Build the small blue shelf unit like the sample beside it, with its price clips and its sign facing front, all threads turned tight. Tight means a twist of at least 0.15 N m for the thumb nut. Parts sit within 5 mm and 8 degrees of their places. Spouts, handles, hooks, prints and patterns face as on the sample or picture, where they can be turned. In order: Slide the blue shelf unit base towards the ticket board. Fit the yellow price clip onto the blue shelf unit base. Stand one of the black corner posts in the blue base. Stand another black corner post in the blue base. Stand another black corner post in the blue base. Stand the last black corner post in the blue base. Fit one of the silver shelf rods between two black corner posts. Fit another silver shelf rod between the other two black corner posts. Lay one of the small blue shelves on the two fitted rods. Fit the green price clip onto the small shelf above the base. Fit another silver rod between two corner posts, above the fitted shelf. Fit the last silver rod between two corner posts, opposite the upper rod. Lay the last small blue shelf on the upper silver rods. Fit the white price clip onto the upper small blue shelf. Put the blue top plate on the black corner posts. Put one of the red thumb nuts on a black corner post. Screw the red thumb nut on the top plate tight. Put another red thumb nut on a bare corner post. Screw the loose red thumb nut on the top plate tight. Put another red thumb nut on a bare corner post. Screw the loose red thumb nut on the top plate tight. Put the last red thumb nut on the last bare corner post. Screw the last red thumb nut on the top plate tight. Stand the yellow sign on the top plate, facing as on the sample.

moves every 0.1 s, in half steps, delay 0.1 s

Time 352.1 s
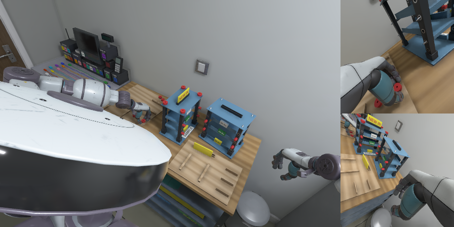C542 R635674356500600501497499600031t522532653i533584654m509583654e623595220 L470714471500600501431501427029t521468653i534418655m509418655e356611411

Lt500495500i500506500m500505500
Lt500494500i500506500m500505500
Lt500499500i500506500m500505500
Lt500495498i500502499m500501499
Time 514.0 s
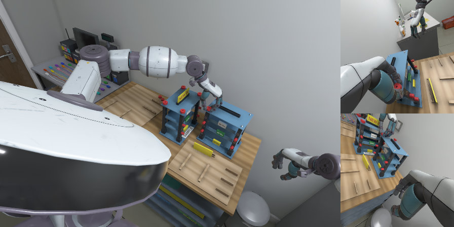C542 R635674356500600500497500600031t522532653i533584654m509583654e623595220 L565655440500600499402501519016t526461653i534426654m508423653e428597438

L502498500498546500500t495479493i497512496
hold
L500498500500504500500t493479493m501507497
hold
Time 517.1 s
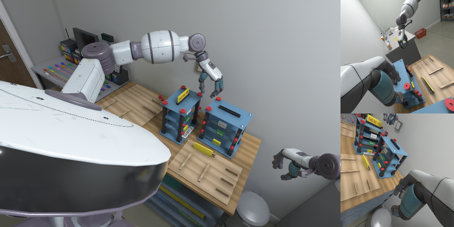C542 R635674356500600501497499600031t522532653i533584654m509583654e623594220 L559633448501600499413501550034t522469653i534415654m509415654e431593438

L453438569500496502500e482478498
L449452576500492500500e478482499
L444476581502488500500e468490496
L438496586502482500500
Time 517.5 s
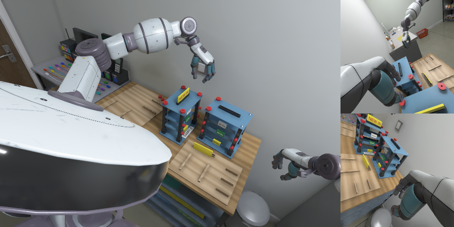C542 R635675356500600500497500600031t522532653i533584654m509583654e623595220 L549622463501600499411501546034t522469653i534415654m509415654e427589437

L438512586500480500500
L439532584500480502500
L444536581501480502500e469514499
L446544580502478500500e469510499
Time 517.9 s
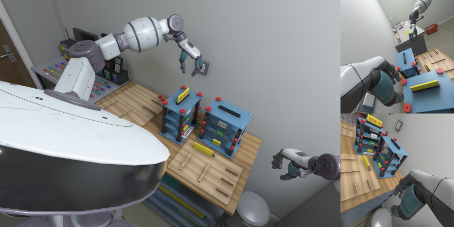C542 R635674356500600500497500600031t522532653i533584654m509583654e623594220 L535625481501600499405501533034t522469653i534415654m509415654e420591437

L447552576502476500500e466514496
L448556572502476500500e470518497
L449562568502478500500e476522498
L453570567500478500500e478526497
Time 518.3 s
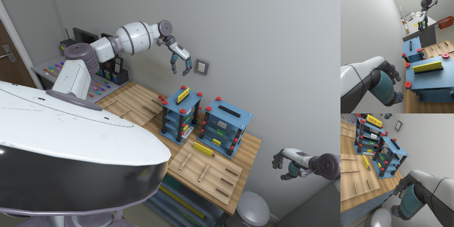C542 R635674356500600501497499600031t522532653i533584654m509583654e623594220 L524637497500600499401501516034t522469653i534415654m509415654e413594437

L456572564500476500500e480524497
L459580558502476500500e480526497
L460582554502478500500e484528498
L464588549502478500500e488530499
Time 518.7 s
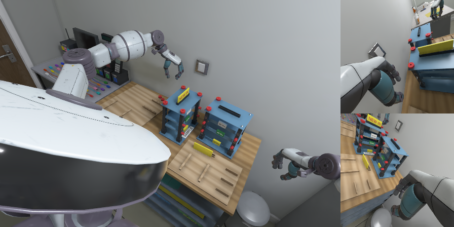C542 R635674356500600500497500600031t522532653i533584654m509583654e623594220 L515653511500600499400500499034t522469653i534415654m509415654e410600436

L468590546502478499500e488530497
L471592542502478499500e492530498
L472594539502478500500e496532499
L473598535502478500500e500534500
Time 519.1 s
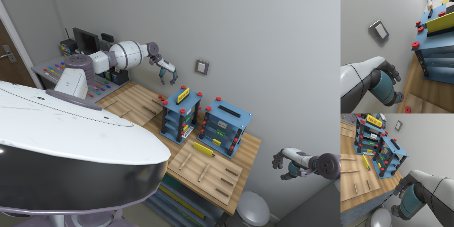C542 R635674356500600500497500600031t522532653i533584654m509583654e623594220 L508672521501600499402501482034t522469653i534415654m509415654e408606436

L475596535502480500500e504534499
L477596536502480499500e509536498
L478600530500482500500e515540497
L484584523502486500500e516534500
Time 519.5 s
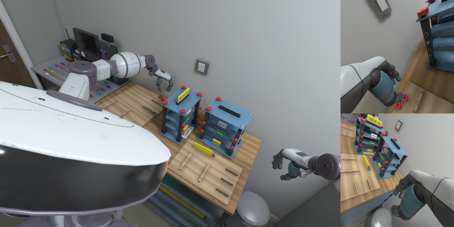C542 R635674356500600500497500600031t522532653i533584654m509583654e623595220 L502693528501600500405500468034t522469653i534415654m509415654e410614436

L490568514502490500500e515528499
L497538505
L500512502
hold
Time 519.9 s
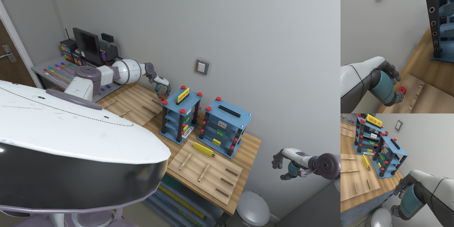C542 R635674356500600500497500600031t522532653i533584654m509583654e623594220 L500705531501600500407500462034t522469653i534415654m509415654e413620436

hold
hold
hold
hold
L502518500
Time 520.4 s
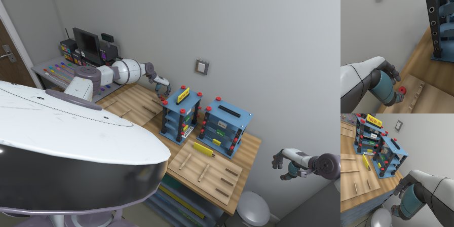C542 R635674356500600500497500600031t522532653i533584654m509583654e623594220 L500705531500600500407501462034t522469653i534415654m509415654e413620436

L504534501
L504540501
L502532500
L502526500
